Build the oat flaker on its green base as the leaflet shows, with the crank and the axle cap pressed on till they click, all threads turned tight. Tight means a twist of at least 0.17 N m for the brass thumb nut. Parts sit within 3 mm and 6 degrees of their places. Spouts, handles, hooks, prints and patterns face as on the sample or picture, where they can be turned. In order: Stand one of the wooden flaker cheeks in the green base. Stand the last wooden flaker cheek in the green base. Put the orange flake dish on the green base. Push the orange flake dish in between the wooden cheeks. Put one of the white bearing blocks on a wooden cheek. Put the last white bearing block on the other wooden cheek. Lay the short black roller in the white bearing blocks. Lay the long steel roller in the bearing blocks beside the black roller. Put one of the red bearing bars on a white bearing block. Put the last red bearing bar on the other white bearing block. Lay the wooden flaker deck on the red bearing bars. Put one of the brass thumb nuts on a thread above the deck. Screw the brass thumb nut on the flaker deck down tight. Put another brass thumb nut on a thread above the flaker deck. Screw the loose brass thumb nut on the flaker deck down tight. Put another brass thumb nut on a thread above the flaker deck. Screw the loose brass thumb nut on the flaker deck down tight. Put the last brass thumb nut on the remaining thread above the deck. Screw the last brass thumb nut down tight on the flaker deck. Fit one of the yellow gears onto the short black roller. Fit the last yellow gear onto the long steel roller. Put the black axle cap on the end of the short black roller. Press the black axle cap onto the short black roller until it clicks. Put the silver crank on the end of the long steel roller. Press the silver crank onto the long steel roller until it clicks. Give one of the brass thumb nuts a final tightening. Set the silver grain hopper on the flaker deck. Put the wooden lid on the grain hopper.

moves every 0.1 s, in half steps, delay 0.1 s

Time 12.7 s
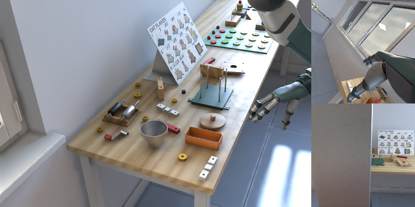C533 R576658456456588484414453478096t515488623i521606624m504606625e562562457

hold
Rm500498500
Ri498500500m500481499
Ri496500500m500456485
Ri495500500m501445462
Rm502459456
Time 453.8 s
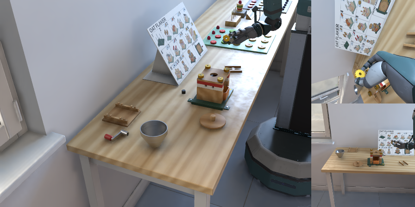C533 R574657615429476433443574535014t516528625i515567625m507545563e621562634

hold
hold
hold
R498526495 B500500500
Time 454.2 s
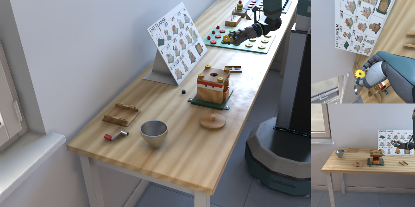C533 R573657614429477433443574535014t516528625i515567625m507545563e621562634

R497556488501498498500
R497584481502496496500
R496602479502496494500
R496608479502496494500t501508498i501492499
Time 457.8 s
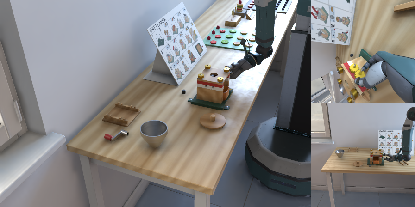C533 R566692595428482433459589520014t516527625i515567625m507545563e616589621

hold
R500500500500500500500t500506499i501495499
Rt500502500i500498500
Rt500499500i500501500
Rt500497500i500503500
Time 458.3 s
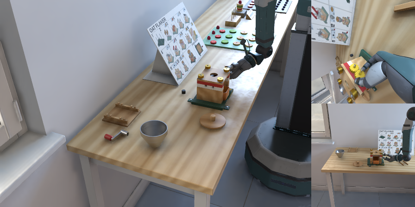C533 R566692595428482433459589520014t516527625i515567625m507545563e616589621

Rt500495500i500504500
hold
Ri500501500
Rt500495500
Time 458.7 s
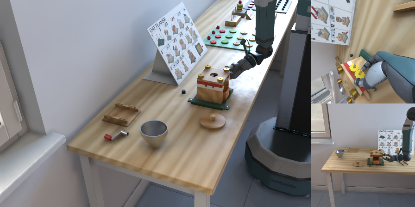C533 R566692595428482433459589520018t516525625i515571625m507545563e616589621

hold
Rt500494500
hold
Rt500494501
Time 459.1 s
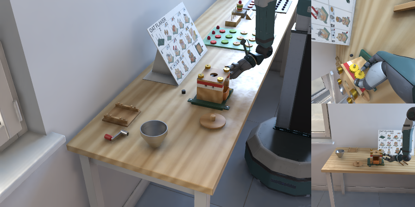C533 R566692595428482433459589520020t516524624i515571625m507545563e616589621

hold
Rt499496501
hold
R501500503t498500500i500499500m499498511
R509500521501504498500t498506499i500495499m499498510
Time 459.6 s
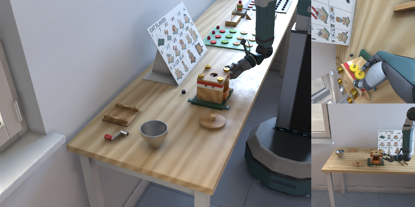C533 R567692595428482433459589520023t517520625i515571625m507545564e616589620

R519498543503506499500t499513498i501489498m500499505
R518492549514502502500t501517496i502486496m500500497
R513486542528496505500t500498500i500504501m500500502
R501482529538490507500i499509502m500500502
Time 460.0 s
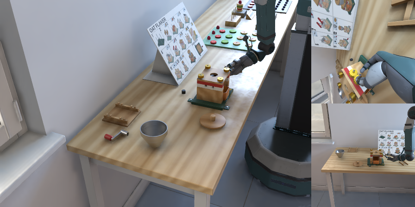C533 R570691603427487433459587527003t516533622i516559623m506543570e615587624

R494478515544486508500m500501503
R488476508544482508500m500501502
R487474505545480506500
R481474503545480506500
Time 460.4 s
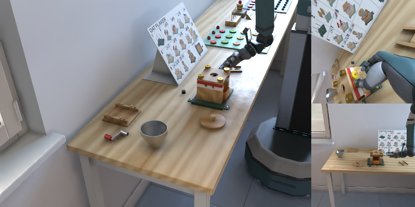C533 R569687606436506424450572548018t515524624i515570625m506544574e615579628

R478474500543478505500
R471472496544478503500
R462470493542476503500
R451470488542474505500
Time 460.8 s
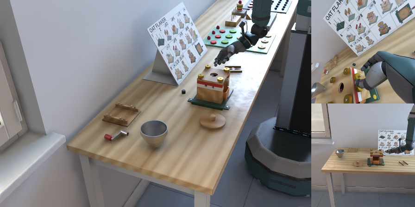C533 R564682605448530420439552559018t515524624i515570625m506544574e618568632

R440470483542474505500
R425468477540472502500
R414470472540472502500
R410486471540470502500
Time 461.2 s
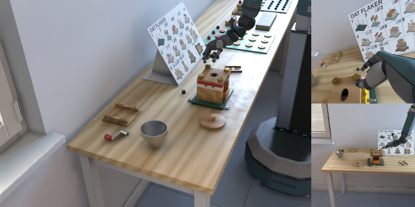C533 R550677601463553424426532559018t515524624i515570625m506544574e622560635

R411506473539470501500
R419534477539468501500
R429558479536468502500
R442582484534470501500
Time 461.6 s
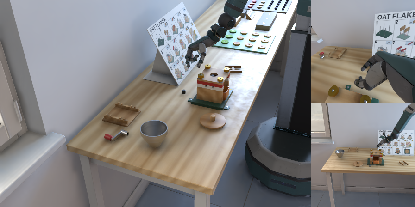C533 R532681596479574436413516547018t515524624i515570625m506544574e619566634

R453592489530472502500
R467578495523478501500
R481556499514486502500
R493530501506494500500
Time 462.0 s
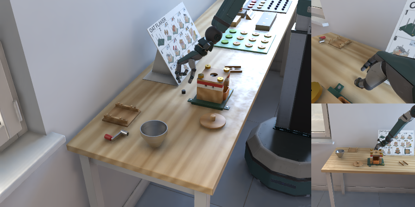C533 R524698593490586449405508532018t515524624i515570625m506544574e612585632

R497510501502498501500
hold
hold
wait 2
R501522503
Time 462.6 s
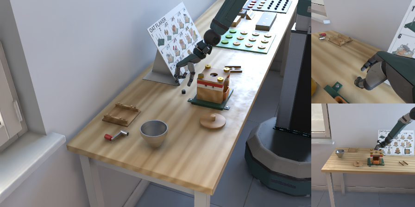C533 R523701594491586451405507530018t515524624i515570625m506544574e611589632

R501542503
R499544502
R500532500
R502516501
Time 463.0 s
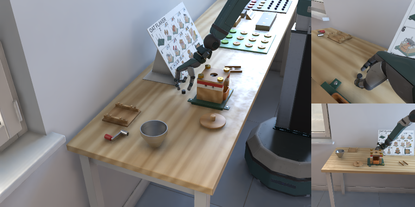C533 R523708594491586451405507530018t515524624i515570625m506544574e610594632

R502506501
hold
hold
Rt500505500i500495500
hold
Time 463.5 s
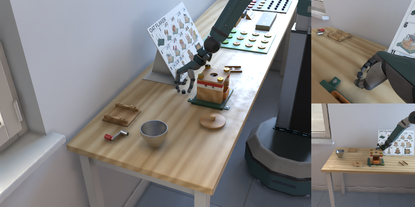C533 R523710594490586451405507530018t515524624i515570625m506544574e610596632

hold
Rt500503500i500495500
Rt500503500i500495500
Rt500503500i500495500
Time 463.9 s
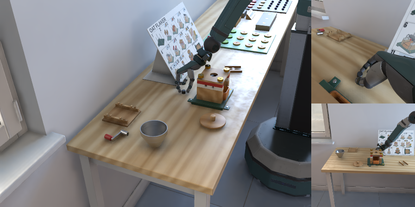C533 R523710594490586451405507530010t515529624i516564626m506544574e610596632

Rt500503500i500494500
Rt500503500i500494500
Ri500496498
Rt501509497i502490496m500500497
